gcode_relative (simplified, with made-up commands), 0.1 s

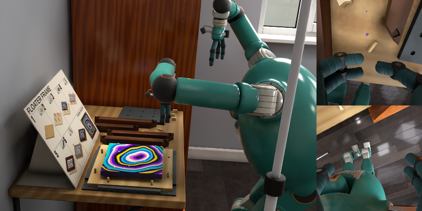R 281 -177 283, 0 0 -100, -17 -99 0, 113, tips 0 -65 145, 12 64 147, -12 65 146. L 452 34 49, 0 0 -100, 32 -95 0, 16, tips 0 17 129, 12 -16 130, -12 -16 130. Base. Camera 123 1587 736, 21 -91 -36, -97 -24 5

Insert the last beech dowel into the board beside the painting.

T1 G91 G1 X0.0 Y0.0 Z0.0 A0.0 B0.0 C0.0 S112.4
T2 G91 G1 X-0.6 Y0.1 Z-3.3 A0.0 B0.0 C0.0 S15.7
